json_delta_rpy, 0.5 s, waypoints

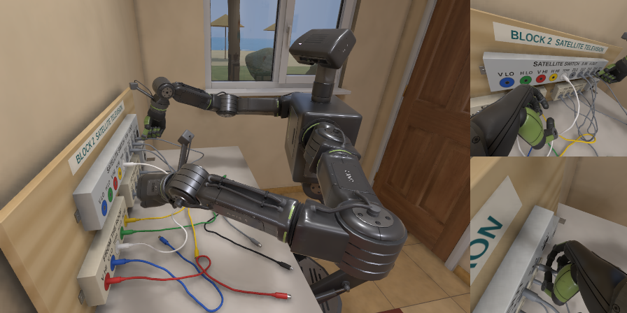R 657 -4 202, 24 58 -78, 29 -81 -52, 1, tips 17 36 105, 22 57 109, 6 45 63, -10 44 56, -22 42 51. L 469 298 211, 7 -77 -64, -100 -10 0, 10, tips 17 -29 107, 18 -65 108, 6 -44 74, -10 -40 66, -21 -39 60. Base. Camera 243 810 574, 6 -89 -45, -100 -8 3

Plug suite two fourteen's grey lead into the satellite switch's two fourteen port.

{"right": {"position": {"x": 2.2, "y": 2.1, "z": 1.7}, "rotation": {"roll": 0.1, "pitch": -0.3, "yaw": 0.1}, "grip": 0.00, "thumb": {"thumb_x": 3.3, "thumb_y": 16.2, "thumb_z": -9.1}, "index": {"index_x": 0.2, "index_y": -17.1, "index_z": -13.1}, "middle": {"middle_x": 0.0, "middle_y": -0.5, "middle_z": -0.7}, "ring": {"ring_x": -0.4, "ring_y": -0.6, "ring_z": -0.2}, "little": {"little_x": 0.4, "little_y": -0.1, "little_z": 0.0}}, "left": {"position": {"x": 0.5, "y": 0.6, "z": -0.5}, "thumb": {"thumb_x": -0.1, "thumb_y": -0.2, "thumb_z": 0.2}, "index": {"index_x": 0.0, "index_y": 0.4, "index_z": 0.1}, "middle": {"middle_x": -0.2, "middle_y": -0.1, "middle_z": -0.1}, "ring": {"ring_x": 0.0, "ring_y": 0.0, "ring_z": -0.6}, "little": {"little_x": 0.5, "little_y": -0.1, "little_z": -0.4}}, "base": {"forward": 0.1, "left": 0.0, "turn_left": 0.0}}
